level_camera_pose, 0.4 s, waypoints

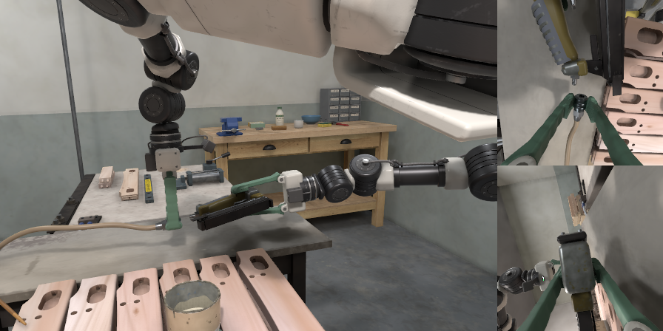R -30 269 815, -98 10 -16, 11 99 -2, 40. L -172 277 711, 2 100 -4, 26 -5 -96, 23. Camera 350, -1 22 98, 100 3 0
R492567454402510484511599498040 L457569428502600496526495404023

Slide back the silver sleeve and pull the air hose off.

R493567453402509483510599497031 L455569426502600496526495404000
